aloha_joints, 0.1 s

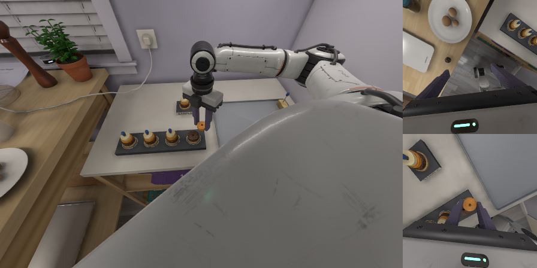R joints 66 65 -68 117 81 -95 127, 399 -300 89, 0 0 -100, -98 -22 0, 41. L joints 132 47 -110 99 119 -98 49, 428 241 317, 0 0 -100, 0 -100 0, 128. Torso joints 336. Base. Head -42 53. Camera 125 -50 516, 45 -40 -80, -67 -74 0
[2.306, 0.820, -1.916, 1.735, 2.083, -1.704, 0.863, 1.00, 1.155, 1.132, -1.186, 2.034, 1.418, -1.653, 2.213, 0.32, 0.336, 0.000, 0.000, 0.000, -0.733, 0.925]

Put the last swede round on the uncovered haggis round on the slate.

[2.306, 0.820, -1.916, 1.735, 2.084, -1.704, 0.863, 1.00, 1.157, 1.038, -1.195, 2.020, 1.392, -1.670, 2.285, 0.30, 0.336, 0.000, 0.000, 0.000, -0.731, 0.925]
